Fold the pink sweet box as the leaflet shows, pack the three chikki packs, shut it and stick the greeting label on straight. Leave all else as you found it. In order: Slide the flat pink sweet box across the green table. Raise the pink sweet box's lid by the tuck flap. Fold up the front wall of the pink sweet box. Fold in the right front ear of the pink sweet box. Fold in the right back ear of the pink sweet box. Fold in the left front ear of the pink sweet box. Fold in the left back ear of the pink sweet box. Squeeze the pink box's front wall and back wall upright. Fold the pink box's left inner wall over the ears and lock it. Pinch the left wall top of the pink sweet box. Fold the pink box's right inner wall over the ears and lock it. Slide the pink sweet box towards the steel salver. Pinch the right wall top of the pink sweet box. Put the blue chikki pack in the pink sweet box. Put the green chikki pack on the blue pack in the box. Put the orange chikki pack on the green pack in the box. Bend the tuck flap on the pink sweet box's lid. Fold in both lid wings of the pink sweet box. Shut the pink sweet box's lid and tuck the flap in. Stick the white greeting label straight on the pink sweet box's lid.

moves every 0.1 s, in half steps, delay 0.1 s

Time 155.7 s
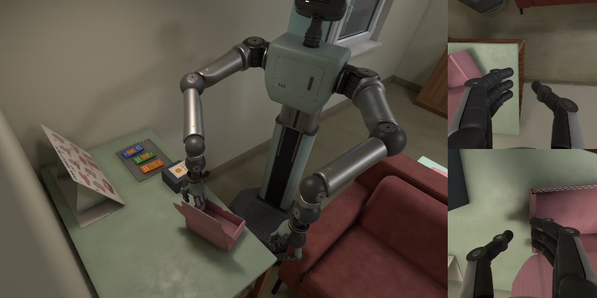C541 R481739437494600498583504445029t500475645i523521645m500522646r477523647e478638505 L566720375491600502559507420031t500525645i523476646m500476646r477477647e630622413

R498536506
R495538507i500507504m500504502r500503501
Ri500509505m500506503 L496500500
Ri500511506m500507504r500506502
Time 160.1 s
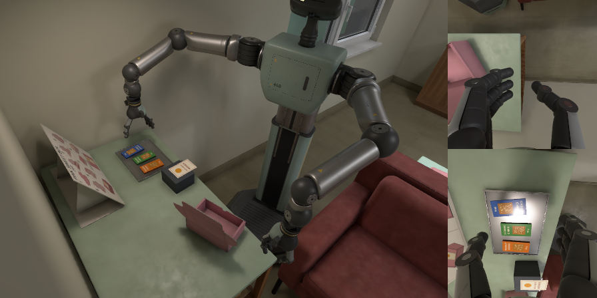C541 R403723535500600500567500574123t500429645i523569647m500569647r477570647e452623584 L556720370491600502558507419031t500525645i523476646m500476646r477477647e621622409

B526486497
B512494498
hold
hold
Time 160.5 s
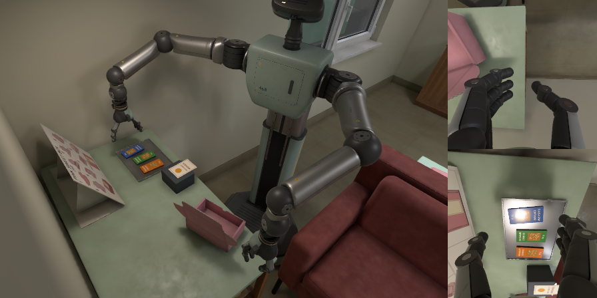C541 R392724531501600501568499573123t500429645i523569647m500569647r477570647e442623580 L543721365492600502557507418031t500525645i523476646m500476646r477477647e610622402

R508494501
hold
hold
hold
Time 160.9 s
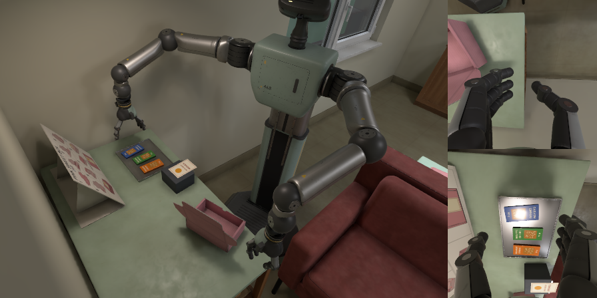C541 R395723532500600500568500573123t500429645i523569647m500569647r477570647e443623580 L546720366491600502557507418031t500525645i523476646m500476646r477477647e610622403

hold
hold
hold
R506534501
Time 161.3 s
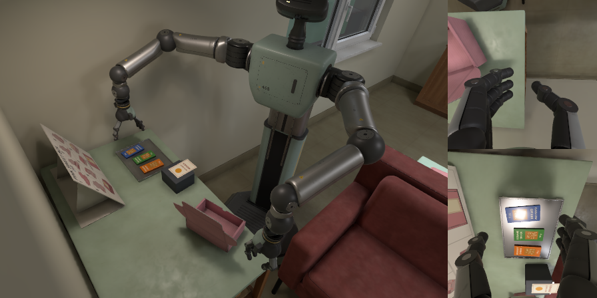C541 R394723532500600500568500573123t500429645i523569647m500569647r477570647e442623580 L545720366491600502557507418031t500525645i523476646m500476646r477477647e610622402

R509574499
R511588500
R510586502
R512576503
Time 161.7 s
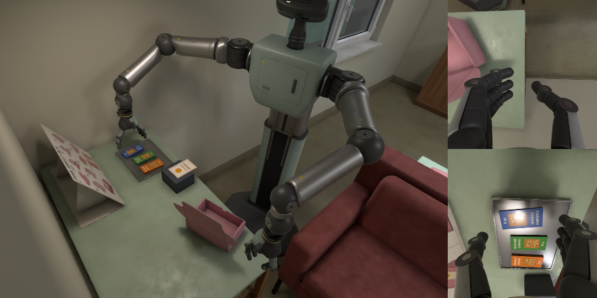C541 R396738532500600501568499573123t500429645i523569647m500569647r477570647e441627577 L545720365491600502557507418031t500525645i523476646m500476646r477477647e610622403

R510566502
R508556501
R504544502
R502524501
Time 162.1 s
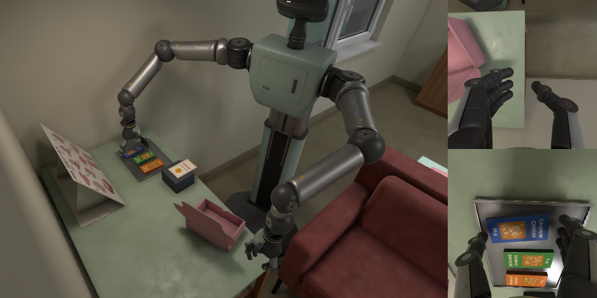C541 R397753532500600501568500573123t500428645i523569647m500569647r477570647e441632571 L545720366491600502557507418031t500525645i523476646m500476646r477477647e610622402

Rt500502500
hold
Rt500504501r500499500
Rt500505501i500499500m500499500
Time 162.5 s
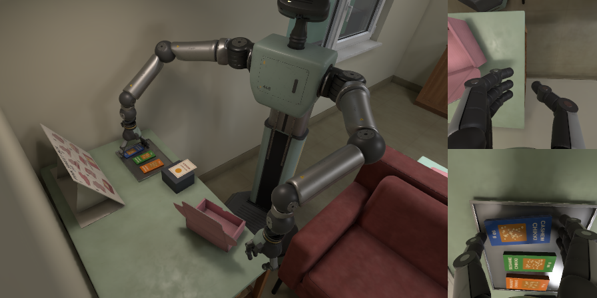C541 R397753532499600499568501573125t500427644i523569647m500570647r477570647e441633571 L545720366491600502557507418031t500525645i523476646m500476646r477477647e609622403

R504502502t500508501i500495500m500495500r500495500
R503496503t500511501i500491500m500492500r500492500
Rt500514501i500489500m500489500r500489500
R505496504t500509502i500501500m500501500r500501500
